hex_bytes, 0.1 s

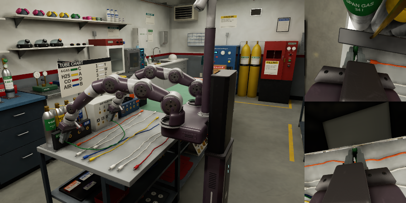R -323 569 1511, -42 90 13, 50 11 86, 15. L -530 559 1159, -41 91 8, 50 15 85, 15. Base. Camera 623, -1 28 96, 100 2 0

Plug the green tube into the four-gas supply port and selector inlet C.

80F7FC806800800800FF781F80480A800800800FFF7FC800800
